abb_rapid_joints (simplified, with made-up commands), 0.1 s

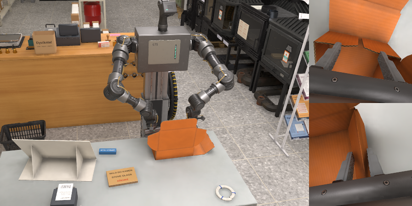R joints 67 19 -118 97 -39 -47 -28, 480 -111 875, 42 11 -90, 8 -99 -8, 27. L joints 73 16 -111 90 -63 -17 75, 462 129 908, 2 0 -100, 100 4 2, 77. Torso joints 929. Base. Camera 2013 -448 2162, -84 18 -52, 18 98 4
T_ROB_R: MoveAbsJ [67.1,18.8,-118.4,96.8,-38.8,-46.7,-28.2], v10, fine, tool0;
T_ROB_R: g_MoveTo 26.9;
T_ROB_L: MoveAbsJ [73.1,15.9,-111.3,89.8,-63.4,-16.8,75.2], v10, fine, tool0;
T_ROB_L: g_MoveTo 76.5;
Set_torso [928.7];
Set_base [0.0,0.0,0.0];

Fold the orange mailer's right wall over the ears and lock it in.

T_ROB_R: MoveAbsJ [66.2,15.4,-117.1,91.9,-46.6,-46.7,-23.7], v200, fine, tool0;
T_ROB_R: g_MoveTo 17.0;
T_ROB_L: MoveAbsJ [71.5,15.2,-112.0,85.4,-61.7,-15.1,72.0], v200, fine, tool0;
T_ROB_L: g_MoveTo 80.0;
Set_torso [927.0];
